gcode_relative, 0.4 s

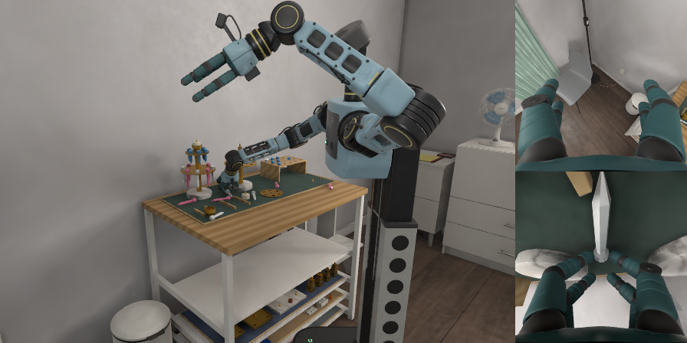R 521 -485 36, 22 -58 -78, 93 36 0, 17, tips 18 -16 131, 19 17 131, -19 16 131, -19 -16 131. L 484 429 567, 84 0 -54, 0 -100 0, 112, tips 19 66 131, 19 -66 131, -19 -66 131, -19 66 131. Base. Camera 357 1202 606, 1 -96 -28, -100 -1 0

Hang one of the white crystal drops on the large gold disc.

T1 G91 G1 X0.0 Y0.0 Z0.0 A0.0 B0.0 C0.0 S0.0
T1 M100 (thumb) 0.0 14.0 -4.5
T1 M100 (index) 0.0 -20.3 -8.1
T1 M100 (middle) 0.0 -19.2 -6.8
T1 M100 (ring) 0.0 19.5 -7.7
